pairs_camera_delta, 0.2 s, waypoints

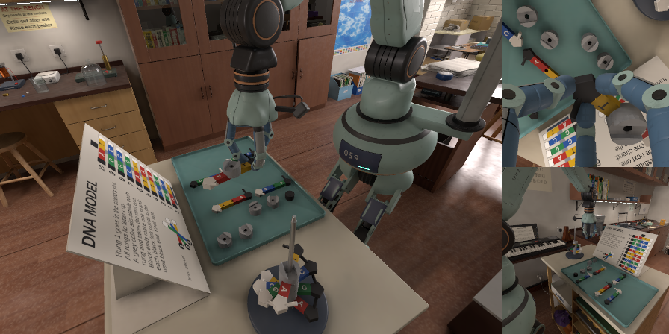R 3 -16 505, 1 83 56, -68 42 -60, 18, tips 0 -18 145, 16 9 146, -13 8 145. Base. Camera 520, -5 -80 -60

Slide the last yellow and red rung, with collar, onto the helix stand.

position x=+14 y=+9 z=-54 rotation rx=-1.5 ry=-19.6 rz=-15.4 grip=-15 thumb thumb_x=+1 thumb_y=+11 thumb_z=-5 index index_x=-17 index_y=-11 index_z=-10 middle middle_x=+13 middle_y=-4 middle_z=-6
